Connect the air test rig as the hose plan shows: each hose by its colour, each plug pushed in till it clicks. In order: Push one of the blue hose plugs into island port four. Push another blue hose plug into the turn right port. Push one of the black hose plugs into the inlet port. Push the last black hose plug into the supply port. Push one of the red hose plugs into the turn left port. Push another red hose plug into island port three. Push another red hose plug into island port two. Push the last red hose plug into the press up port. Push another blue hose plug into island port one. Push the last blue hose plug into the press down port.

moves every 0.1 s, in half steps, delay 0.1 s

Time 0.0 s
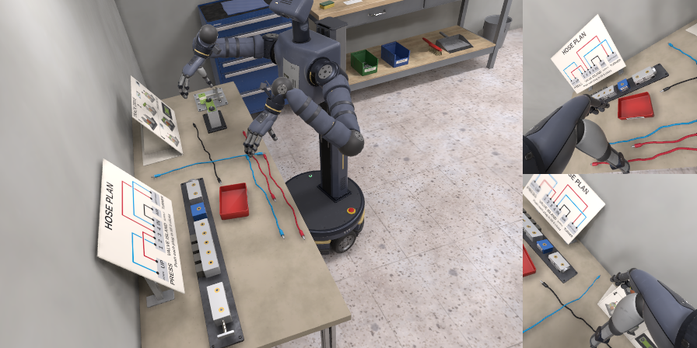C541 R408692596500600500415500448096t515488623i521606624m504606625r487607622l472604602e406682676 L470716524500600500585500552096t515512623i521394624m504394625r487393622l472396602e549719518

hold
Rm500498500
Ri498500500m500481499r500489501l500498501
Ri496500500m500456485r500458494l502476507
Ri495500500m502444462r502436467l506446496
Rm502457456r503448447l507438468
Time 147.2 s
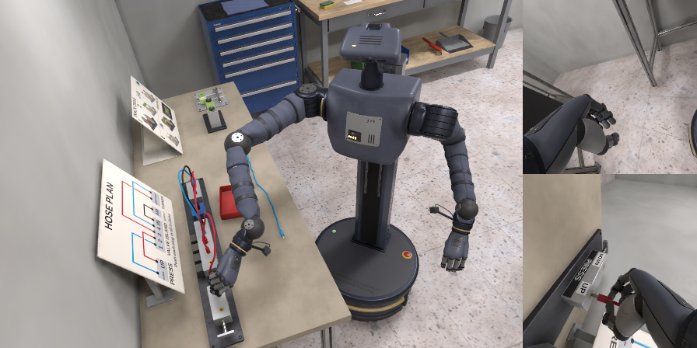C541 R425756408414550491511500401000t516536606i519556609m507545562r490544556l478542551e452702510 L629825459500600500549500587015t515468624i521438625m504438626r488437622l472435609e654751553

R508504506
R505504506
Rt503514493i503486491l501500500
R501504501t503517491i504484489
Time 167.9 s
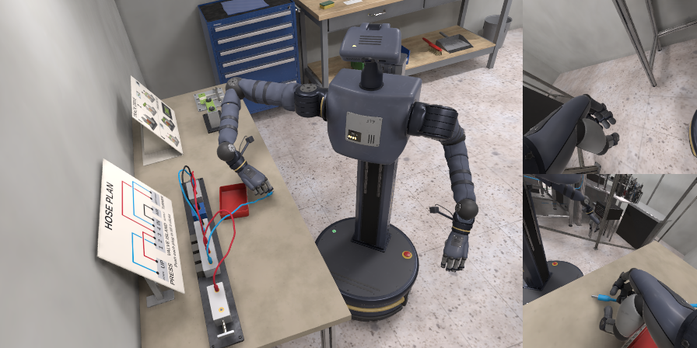C541 R467769522519596518570500428011t517529606i517566608m507543574r490540566l479539559e447699602 L629825459500600500549500587015t515468624i521438625m504438626r488437622l472435609e654752553

R506508495497488506500
R513518488493478510500
R515524486490472509500
R513524488488474508500
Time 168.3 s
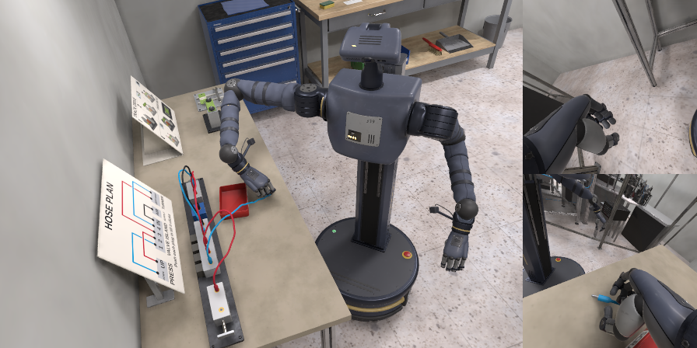C541 R468772520513598516577500436011t517529606i517566608m507543574r490540566l479539559e445699600 L629825459500600500549500587015t515468624i521438625m504438626r488437622l472435609e654752553

R507524493493484504500
R504524499499494501500
R503516500
R501506499
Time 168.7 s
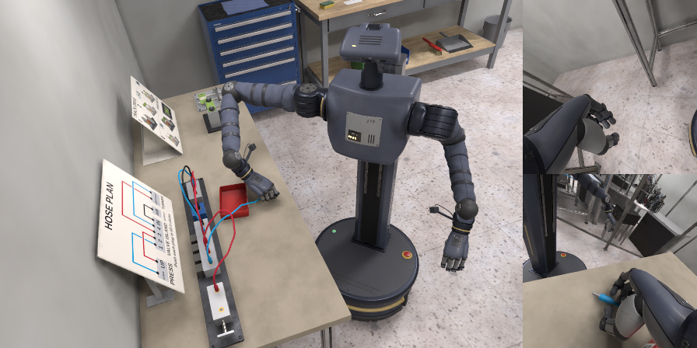C541 R469777519509599514583500444011t517529606i517566608m507543574r490540566l479539559e443699596 L629825459500600500549500587015t515468624i521438625m504438626r488437622l472435609e654752553

hold
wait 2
Rt501504500i501494499
hold
Rt500504500
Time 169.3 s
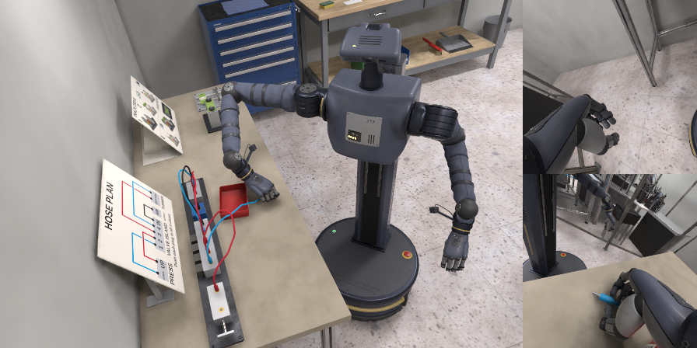C541 R469777519509599514583500444008t517530606i518563608m507543574r490540566l479539559e443699595 L629825459500600500549500587015t515468624i521438625m504438626r488437622l472435609e654752553

Ri501495500
Ri500496500
Rt500502500i500496500
Rt500502498i500497498
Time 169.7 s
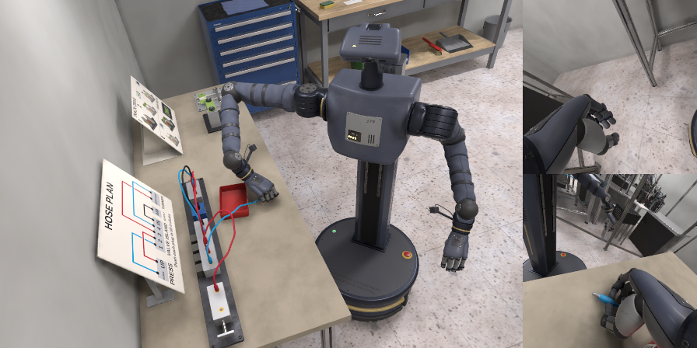C541 R469777519509599514583500444003t517533606i518558608m507543574r490540566l479539559e443699595 L629825459500600500549500587015t515468624i521438625m504438626r488437622l472435609e654752553

Rt501511493i502489493m500500498r500500498l500501498
Rt503519488i504482487m500500497r500500497l500500497
Rt503521487i504481486m500500497l501500497
R500488500499500501500t503522487i505479486m500500497r500500497l501500497
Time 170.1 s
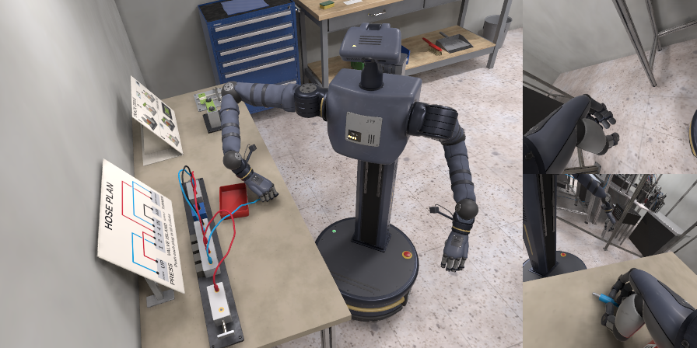C541 R469777519509599514583500444000t518535605i519557607m507543572r490540563l479539557e443699595 L629825459500600500549500587015t515468624i521438625m504438626r488437622l472435609e654752553

R500464500m500500497r500500497
R502442485494506503500i505479485m500500497l500500498
R509432459488512508500t503522486m500500497r500500497l500500498
R514440433484514512500
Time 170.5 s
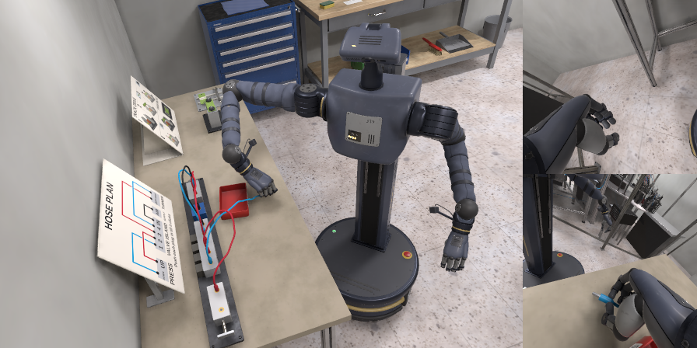C541 R469768516507599510581500442000t517535606i519556608m507543568r490540560l479539555e444699598 L629825459500600500549500587015t515468624i521438625m504438626r488437622l472435609e654752553

R518460410482516513500m500500497r500501497l500501498
R519478399481518515500e474486437 Le500500500
R520486395482518516500
R520486395482518516500m500501498r499501499l500501499
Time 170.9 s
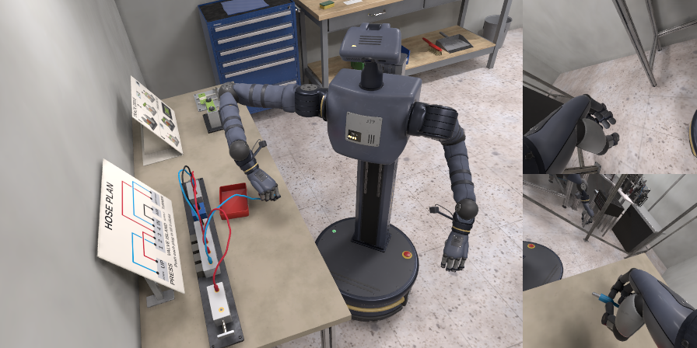C541 R473760494495600496572501431000t517535606i519556608m507543565r491541557l479540552e439696586 L629825459500600500549500587015t515468624i521438625m504438626r488437622l472435609e654752553

R523488395482518516500
R522488393482518519500
R522490393482516519500m500501499r500501499l500501499
R520490395484516518500
